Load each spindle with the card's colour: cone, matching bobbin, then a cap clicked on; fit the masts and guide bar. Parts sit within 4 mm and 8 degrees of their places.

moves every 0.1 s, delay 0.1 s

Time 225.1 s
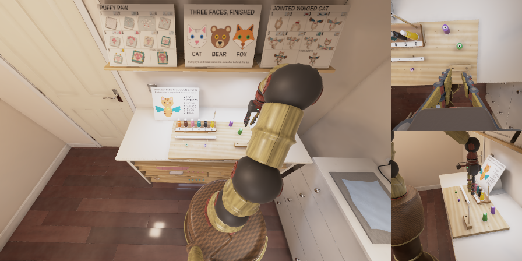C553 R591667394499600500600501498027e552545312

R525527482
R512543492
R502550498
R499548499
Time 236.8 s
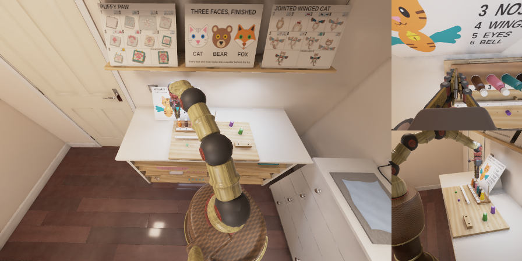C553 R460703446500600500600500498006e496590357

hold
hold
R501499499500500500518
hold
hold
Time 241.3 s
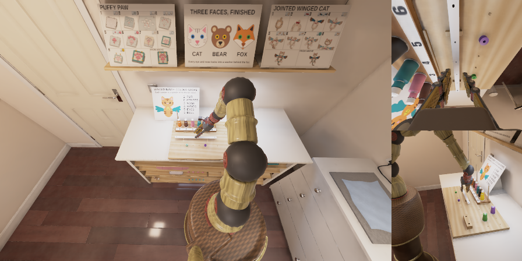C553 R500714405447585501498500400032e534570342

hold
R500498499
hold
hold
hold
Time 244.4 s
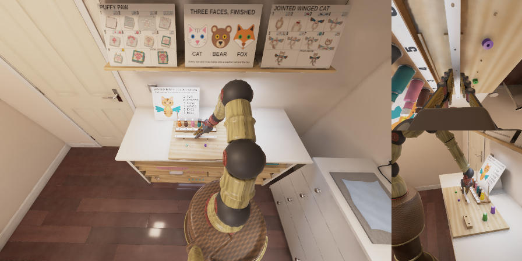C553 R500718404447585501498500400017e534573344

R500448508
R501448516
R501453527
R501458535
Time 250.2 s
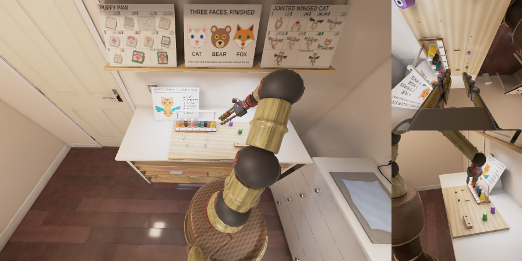C553 R546674406437578501498500400032e557556328

hold
hold
hold
hold
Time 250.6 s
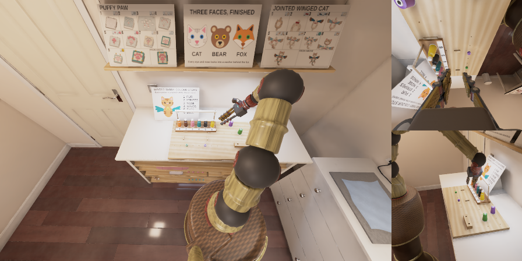C553 R546674406437578501498500400032e557556328

done
